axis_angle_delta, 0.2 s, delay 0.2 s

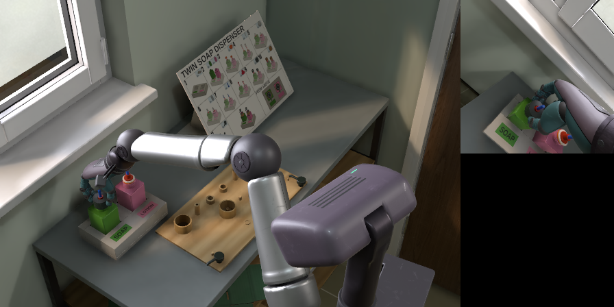R 679 -187 141, 0 1 -100, 100 2 0, 32, tips 15 23 124, 24 69 125, 7 70 125, -10 41 57, -22 41 52. Base. Camera -155 716 1354, 34 -66 -67, -89 -45 -1

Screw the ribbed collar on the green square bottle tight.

position: 0.0 0.0 -0.4; rotation: -0.02 0.02 -1.00 25.0; gripper: 1.7; thumb: 0.2 2.0 -0.5; index: -0.1 -0.8 -0.2; middle: 0.0 -1.0 -0.3; ring: -0.1 0.2 -0.1; little: 0.0 0.0 0.0
base: 0.0 0.0 0.0
